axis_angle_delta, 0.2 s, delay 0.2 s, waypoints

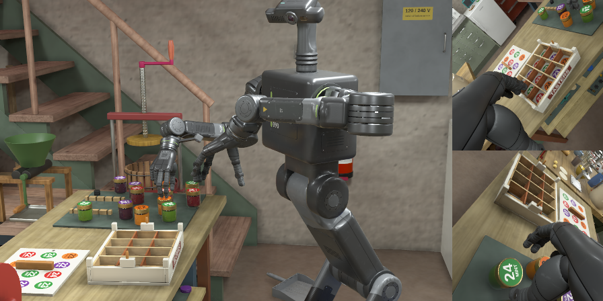R 307 -361 119, 1 1 -100, 65 76 1, 65, tips 15 7 125, 24 87 125, 6 87 125, -10 40 66, -21 39 59. L 345 148 292, 0 0 -100, -57 82 0, 96, tips 15 12 123, 21 -106 124, 4 -106 125, -13 -107 122, -28 -104 102. Base. Camera 1011 1564 740, -42 -88 -23, -90 44 -2

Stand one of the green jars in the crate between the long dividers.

right position: -0.1 -0.1 -1.6; rotation: -0.79 0.33 -0.52 0.5; gripper: 6.5; thumb: 0.0 0.0 0.0; index: 0.0 -0.1 0.0; middle: 0.0 0.0 0.0; ring: 0.0 0.0 0.0; little: 0.1 0.0 0.0
left position: 0.0 0.0 0.0; rotation: -0.97 -0.25 -0.07 0.3
base: 0.0 0.0 0.0
